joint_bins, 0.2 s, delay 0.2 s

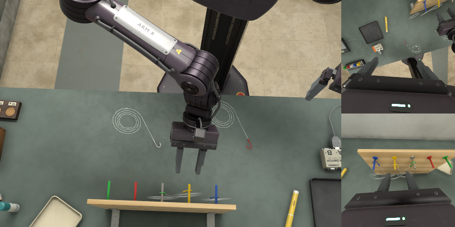R joints 96 4 -104 93 -61 -39 148, 553 111 233, 69 19 -70, 39 -91 14, 41. L joints 7 142 15 117 -80 55 126, 358 337 468, 0 0 -100, 0 -100 0, 110. Torso joints 794. Camera 700 132 1028, -31 -15 -94, -43 90 0

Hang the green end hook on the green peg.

124 157 128 139 160 142 113 96 129 128 128 128 128 128 127 255 127
